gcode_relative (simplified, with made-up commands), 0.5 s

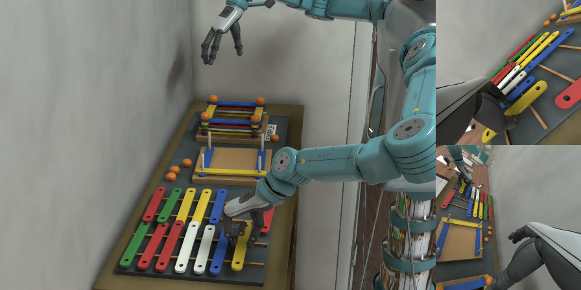R 524 -211 282, 1 0 -100, 64 77 0, 96, tips 15 -12 123, 21 106 124, 4 106 125. L 423 368 43, 0 0 -100, -100 3 0, 8, tips 15 -31 124, 16 -63 125, 7 -43 69. Base. Camera 317 1619 834, 11 -91 -41, -99 -12 -1

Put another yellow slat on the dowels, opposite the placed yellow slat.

T2 G91 G1 X13.5 Y-99.9 Z27.4 A0.1 B-0.1 C-17.8 S0.0
T2 M100 (index) 0.1 1.0 -0.8
T2 M100 (middle) 0.1 -0.1 -3.4
